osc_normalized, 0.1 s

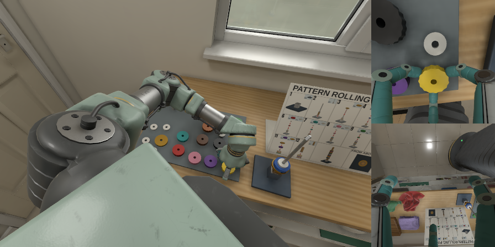R 385 -401 464, 0 0 -100, 0 100 0, 142, tips 0 -82 147, 71 41 147, -71 41 147. L 398 162 13, 0 0 -100, 80 -59 1, 48, tips 0 33 137, 27 -16 136, -28 -15 136. Base. Head 48 52. Camera 75 54 694, 40 45 -79, 74 -67 0

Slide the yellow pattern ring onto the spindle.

[0.000, 0.000, 0.000, 0.000, 0.000, 0.000, -1.00, 0.000, 0.000, 0.000, 0.000, 0.000, 0.000, 0.000, 0.000, 0.000, -0.001, -0.015, 0.093, 0.000, 0.000, 0.000, 0.53, 0.000, 0.000, 0.000, 0.000, 0.000, 0.000, 0.000, 0.000, 0.000, 0.000, 0.000, 0.000, 0.000, 0.000]
